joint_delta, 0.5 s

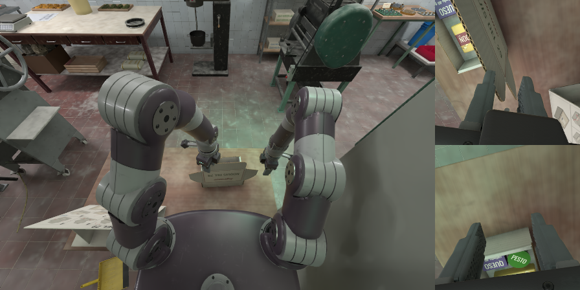R joints 10 40 15 113 1 11 -98, 401 -246 172, 1 0 -100, -100 5 -1, 54. L joints -29 25 -2 129 0 28 -87, 341 35 303, 1 0 -100, -90 44 -1, 30. Torso joints 888. Base. Head 0 54. Camera 14 -1 914, 58 0 -81, 0 -100 0

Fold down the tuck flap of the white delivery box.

R507475471622501439433500 L533542512430506518464503 B500500500 E499500
